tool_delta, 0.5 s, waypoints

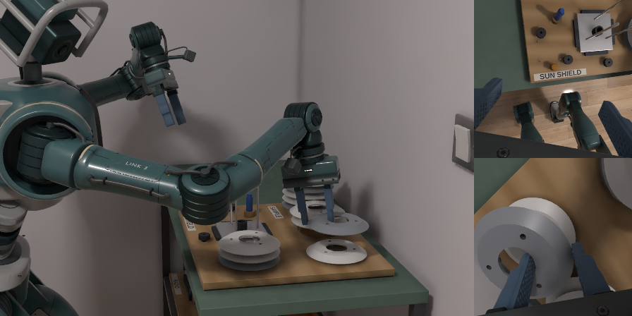R 167 487 1390, 17 98 -4, -96 17 24, 43. L -145 343 1670, 34 92 -21, -15 -17 -97, 110. Base. Camera 582, 0 25 97, 100 0 0

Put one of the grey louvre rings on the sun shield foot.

R482555427500497484485 L500500500 B500501500
